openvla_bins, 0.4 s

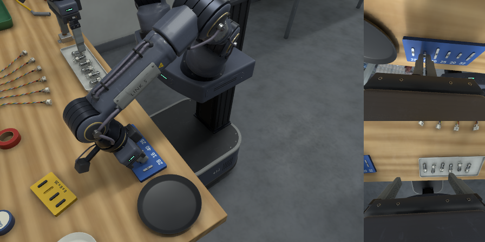R -315 -240 820, 0 68 74, -60 -59 54, 110. L -103 91 729, 35 42 84, -59 -59 55, 5. Camera 1431, 0 -68 -74

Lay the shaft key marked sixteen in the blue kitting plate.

128 128 128 128 128 128 255 128 130 131 128 128 128 0
